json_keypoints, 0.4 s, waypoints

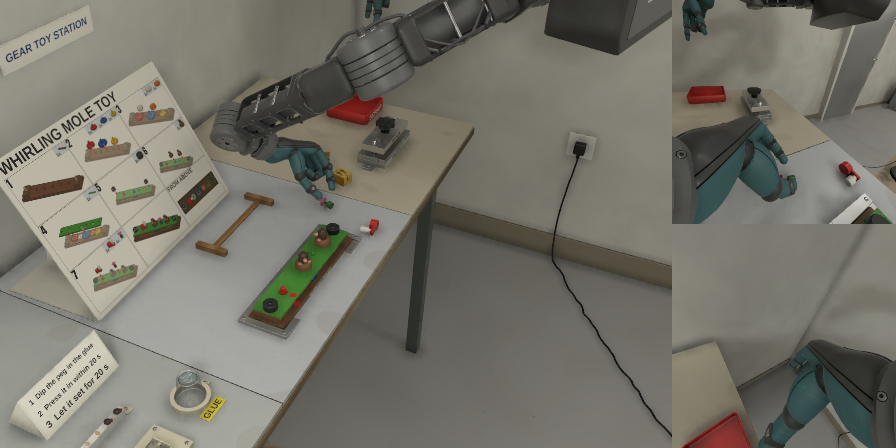R 560 25 200, -1 32 -95, 74 -64 -22, 72, tips 15 -12 123, 16 105 124, 6 44 75, -10 40 66. L 307 485 40, -64 -5 -76, -6 100 -1, 13, tips 15 -27 124, 15 -67 126, 7 -43 74, -10 -40 66. Base. Camera -514 1403 862, 52 -61 -59, -75 -66 1
{"right": {"points": [561.6, -13.2, 313.8, 526.5, 54.7, 210.5, 594.1, -4.1, 189.8], "thumb": [15.1, -12.3, 123.0], "index": [15.5, 105.5, 123.8], "middle": [5.9, 43.9, 74.7], "ring": [-10.2, 40.0, 66.1]}, "left": {"points": [384.0, 490.6, 131.8, 305.8, 501.5, 40.0, 307.9, 468.5, 40.3], "thumb": [15.2, -26.8, 124.2], "index": [15.3, -66.6, 125.6], "middle": [6.5, -43.1, 74.3], "ring": [-9.9, -40.0, 65.5]}, "base": [0.0, 0.0, 0.000]}

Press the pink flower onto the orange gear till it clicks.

{"right": {"points": [561.6, -13.2, 314.0, 526.5, 54.7, 210.7, 594.1, -4.1, 190.0], "thumb": [14.9, -12.0, 123.1], "index": [15.7, 105.6, 124.2], "middle": [5.9, 43.9, 74.6], "ring": [-10.2, 40.2, 66.5]}, "left": {"points": [384.3, 491.1, 109.4, 306.0, 501.5, 17.6, 308.3, 468.2, 17.9], "thumb": [15.0, -26.9, 124.2], "index": [15.3, -66.2, 125.6], "middle": [6.5, -43.2, 74.5], "ring": [-9.9, -39.8, 65.8]}, "base": [0.1, 0.0, 0.000]}
